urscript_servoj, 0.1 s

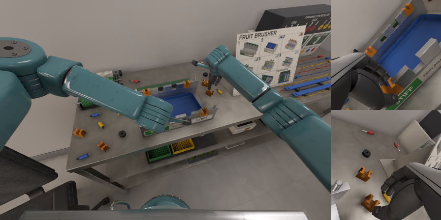R joints 68 20 -53 67 19 -91 73, 656 -244 921, -1 1 -100, 74 -67 -1, 36, tips 15 21 124, 21 72 125, 4 72 125. L joints 99 14 -108 120 52 -95 122, 416 38 933, -1 3 -100, -98 -22 0, 25, tips 15 -27 124, 21 -67 125, 5 -66 126. Torso joints 310. Base. Head 0 52. Camera 144 0 1358, 62 0 -78, 0 -100 0
servoj([1.1883, 0.3531, -0.9221, 1.1678, 0.3328, -1.5805, 1.2674]) # right
rq_move(160) # right
set_thumb([0.015, 0.021, 0.124]) # right
set_index([0.021, 0.072, 0.125]) # right
set_middle([0.004, 0.072, 0.125]) # right
servoj([1.7314, 0.2419, -1.8883, 2.1007, 0.9106, -1.6555, 2.1346]) # left
rq_move(188) # left
set_thumb([0.015, -0.027, 0.124]) # left
set_index([0.021, -0.067, 0.125]) # left
set_middle([0.005, -0.066, 0.126]) # left
set_torso([0.310])
set_base([0.000, 0.000, 0.0000])
set_head([-0.0015, 0.9010])

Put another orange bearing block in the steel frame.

servoj([1.1772, 0.3317, -0.9315, 1.1077, 0.3090, -1.5416, 1.2939]) # right
rq_move(159) # right
set_index([0.021, 0.072, 0.126]) # right
set_middle([0.004, 0.072, 0.126]) # right
servoj([1.8167, 0.2697, -1.8115, 2.1358, 1.0202, -1.6846, 2.0963]) # left
rq_move(163) # left
set_thumb([0.015, -0.021, 0.124]) # left
set_index([0.021, -0.073, 0.125]) # left
set_middle([0.005, -0.072, 0.125]) # left
set_torso([0.311])
